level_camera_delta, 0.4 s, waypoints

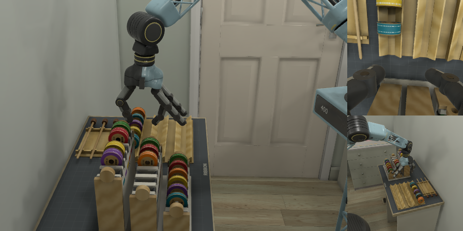R -95 582 1162, -6 100 0, 100 6 -3, 56, tips 0 -41 176, 30 125 157, 0 39 178, -30 123 159. Base. Camera 727, 0 44 90, 100 0 0

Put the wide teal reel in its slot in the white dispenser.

R457569554501500493501t500500500i500499500m500500500r500502498 B500500500
